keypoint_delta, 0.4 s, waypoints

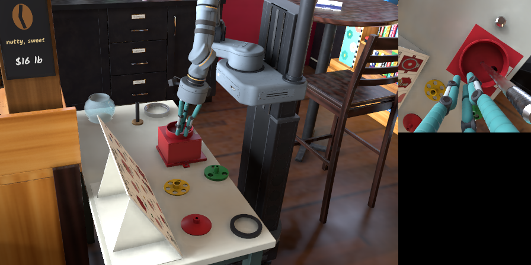R -18 783 1347, -19 98 0, -13 -2 99, 18. Camera 920, 3 50 86, 100 -6 0

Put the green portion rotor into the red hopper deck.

R557503469519503484522504517
